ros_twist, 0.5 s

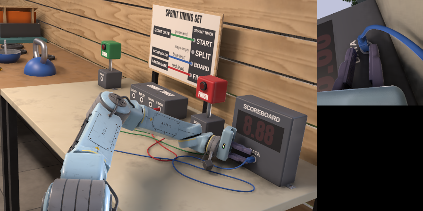R 687 149 40, 43 -89 -14, 0 16 -99, 23. Base. Camera -221 -594 552, 57 76 -30, 81 -58 8

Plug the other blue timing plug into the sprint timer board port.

twist: {linear: {x: 0.001, y: 0.000, z: -0.004}, angular: {x: 0.04, y: 0.00, z: 0.00}}
gripper: {position: 0.023}
cmd_vel: {linear: {x: 0.000, y: 0.000}, angular: {z: 0.000}}
